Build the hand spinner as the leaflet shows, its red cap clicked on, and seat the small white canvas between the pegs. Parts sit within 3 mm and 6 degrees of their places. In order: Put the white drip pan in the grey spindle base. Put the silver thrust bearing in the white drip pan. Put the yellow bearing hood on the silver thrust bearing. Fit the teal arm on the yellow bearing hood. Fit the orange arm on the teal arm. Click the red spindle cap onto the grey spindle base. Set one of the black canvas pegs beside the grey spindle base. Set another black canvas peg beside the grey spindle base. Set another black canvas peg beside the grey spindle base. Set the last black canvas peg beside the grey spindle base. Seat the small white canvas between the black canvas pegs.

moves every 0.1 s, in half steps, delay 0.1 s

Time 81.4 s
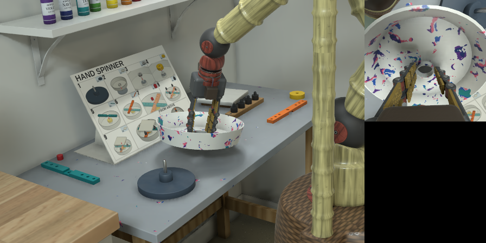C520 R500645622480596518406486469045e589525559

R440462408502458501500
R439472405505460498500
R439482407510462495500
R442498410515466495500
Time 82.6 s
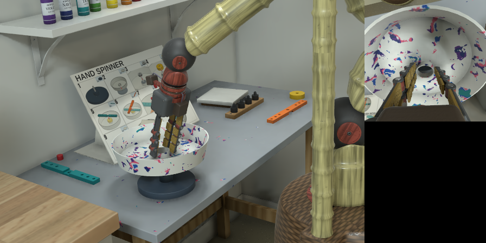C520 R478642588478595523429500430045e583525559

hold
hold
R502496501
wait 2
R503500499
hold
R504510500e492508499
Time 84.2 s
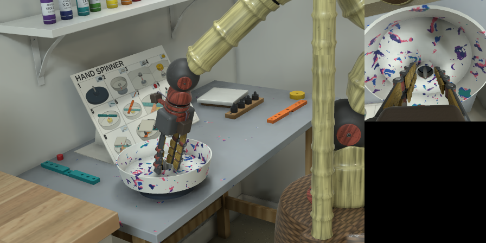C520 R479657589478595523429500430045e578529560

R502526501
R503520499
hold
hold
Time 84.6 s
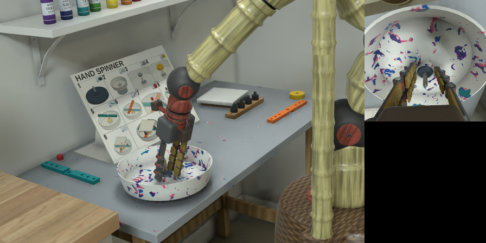C520 R479661589478595523429500430045e576530561

hold
R502502501500500500510
hold
hold
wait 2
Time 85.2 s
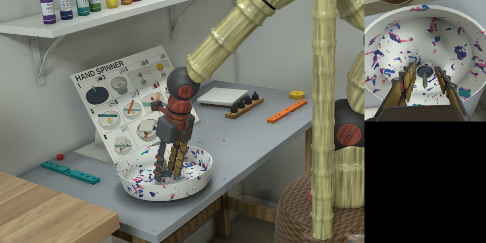C520 R479661589478595523429500430052e575530561

hold
hold
hold
R504466500
R504432501
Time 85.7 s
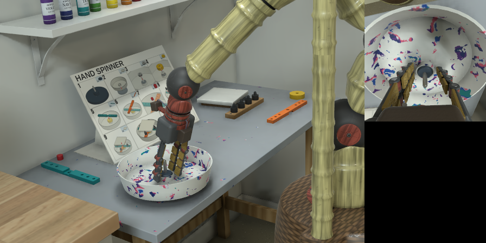C520 R479660589478595523429501430055e575530561

R504422508
R504438518499502502491
R508460535497508503500
R514480550493518506500
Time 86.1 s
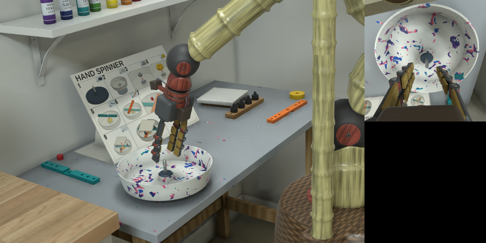C520 R480645593477595523427498431055e584525560

R520490572490530509500
R526488591488538510500
R531490601488540510500
R531494605488542510500
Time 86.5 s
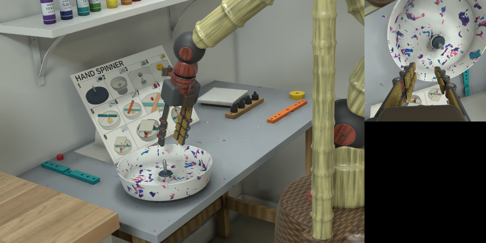C520 R484643608476595520415489449046e585525560

R533498606488542510500
R533500606490542509500
R533502606491540507500
R531502607491540507500
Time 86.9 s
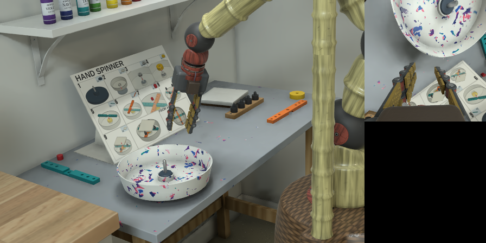C520 R490642633474595518404478482046e581525566

R531502607491542507500
R531502605491542507500
R531504605493540508500
R533506606493540508500
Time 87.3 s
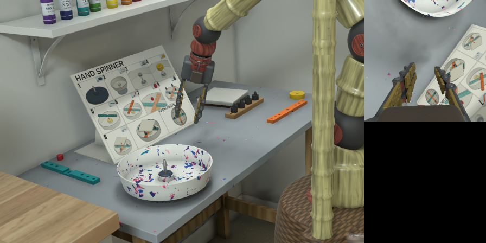C520 R496643656474595518405472513046e575526575

R531506605493542508500
R531506605493542508500
R529506607491542507500
R529506607491544507500
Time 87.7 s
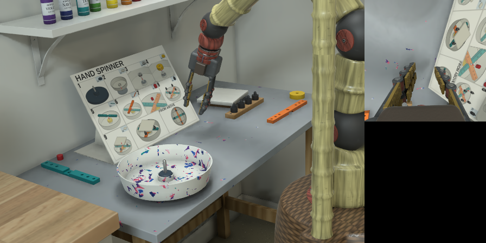C520 R502644679474595519416469544046e571529588

R527506606491544507500
R527506606491544507500
R525508605491546507500
R521512606489550507500
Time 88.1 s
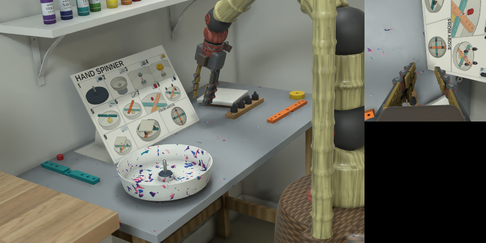C520 R507645699476595519433469568046e568533600

R514512606486554508500
R506516605486558510500
R497518595485562512500
R487522582483564511500
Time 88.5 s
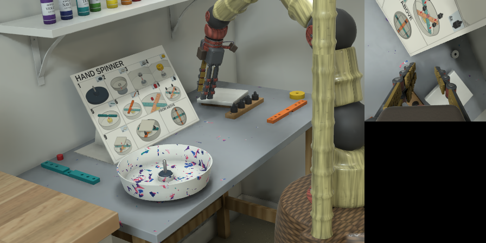C520 R508648724478596517474477594046e563545622

R476522570483566511500
R468526563483566511500
R460526556486566510500
R456530550486566510500
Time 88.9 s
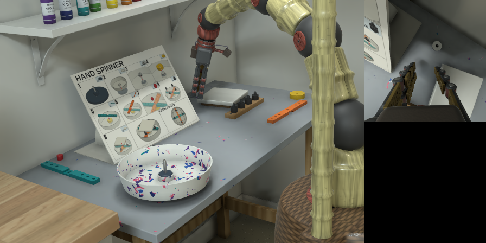C520 R501653738480597515523490597046e557558636

R452530542488564508500
R455532536490558505500
R462526528492546504500
R472520519497532503500
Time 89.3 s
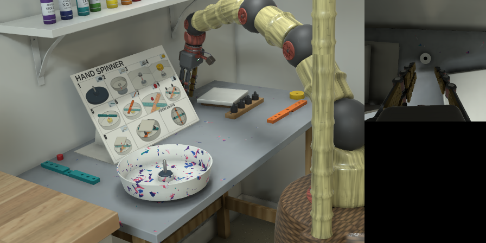C520 R492659745483597514559499581046e551568643

R486508508499516502500
R497502501
hold
hold
